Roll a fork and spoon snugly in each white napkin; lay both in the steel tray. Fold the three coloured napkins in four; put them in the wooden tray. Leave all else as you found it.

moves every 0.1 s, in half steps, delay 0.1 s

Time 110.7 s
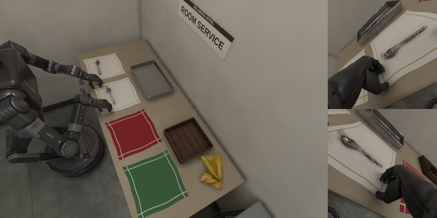C556 R414764425500600500590500544033t515523625i521570625m504571625r488571622l472574610e381740339 L388764478500600500410500456033t515477624i521429625m504429625r487429621l472426609e300740504

L500498500500500500500
L500498500
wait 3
R498498501
hold
R498498501
hold
hold
R500500500 L500500500
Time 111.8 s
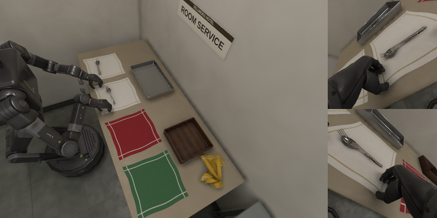C556 R413764425500600500590500544033t515523625i521570625m504571625r488571622l472574609e380740339 L388764478500600500410500457033t515477624i521429625m504429625r487429621l472426609e299740504

R500502500 L500502500
R500504500 L500506500
R500506500 L500506500
R500508500 L500506500
L500508500
hold
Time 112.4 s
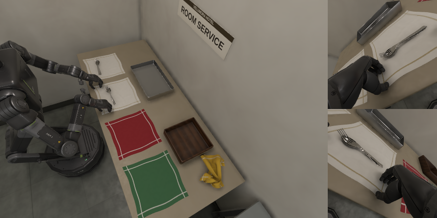C556 R413764425500600500590500544033t515523624i521570625m504571625r488571622l472574609e380740339 L388765478501600500410500457033t515477624i521429625m504429625r487429621l472426609e299740504

L500506500i501500500
hold
Rt501499500 Lt501501500m500501500
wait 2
Lt501501501
Ri500501500r500497500l500497500 Lr500502500l500503500
Rt501507499i500498500m500499500r500495500l500494500 L500506500t501493499i500503500m500502500r500506500l500506500
R502506499t502517496i500493499m500496499 L502506501t501483496i499509498m500505499l501506500
Rt503528492i500487497m500493498 Lt503472491i499515496m500508498r500504500
